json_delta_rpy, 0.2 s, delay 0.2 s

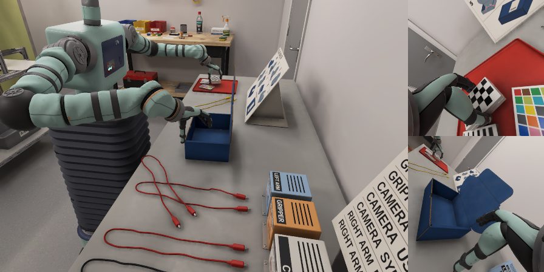R 478 -316 151, 18 19 -97, 67 69 26, 81, tips 13 -11 103, 17 89 104, 4 90 105. L 459 568 37, 2 1 -100, -94 -33 -2, 51, tips 13 -7 105, 17 -70 105, 3 -71 105. Base. Camera 588 -986 532, -11 86 -50, 99 13 1

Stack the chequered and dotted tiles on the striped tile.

{"right": {"position": {"x": -0.3, "y": 0.1, "z": 0.2}}, "left": {"position": {"x": -23.8, "y": 13.0, "z": -0.4}, "rotation": {"roll": -0.3, "pitch": -0.4, "yaw": -8.2}, "grip": 0.44}}
